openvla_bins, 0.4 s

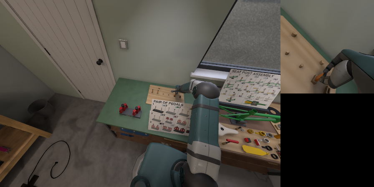R 384 -7 1005, 6 59 80, 21 -79 57, 2, tips 15 34 124, 16 58 125, 7 44 66. Base. Head 25 52. Camera 858, 0 -62 -79

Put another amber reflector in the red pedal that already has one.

106 117 100 126 123 121 0 128 128 128 128 128 128 128 129 126 128 128 128 128 128
